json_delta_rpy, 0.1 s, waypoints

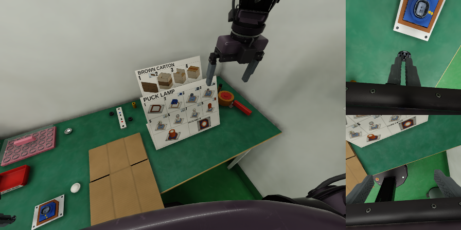R 445 -234 438, 0 0 -100, 0 -100 0, 110. L 232 581 80, 0 0 -100, -89 -46 0, 7. Base. Camera 129 -10 692, 62 -10 -78, -16 -99 0

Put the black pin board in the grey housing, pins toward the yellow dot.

{"right": {"position": {"x": -0.4, "y": -0.1, "z": -0.1}, "rotation": {"roll": 0.1, "pitch": -0.1, "yaw": 0.0}}, "left": {"position": {"x": 3.9, "y": -28.7, "z": 0.0}, "rotation": {"roll": -0.1, "pitch": 0.1, "yaw": 24.3}, "grip": 0.04}, "base": {"forward": 0.0, "left": -0.7, "turn_left": 0.0}}
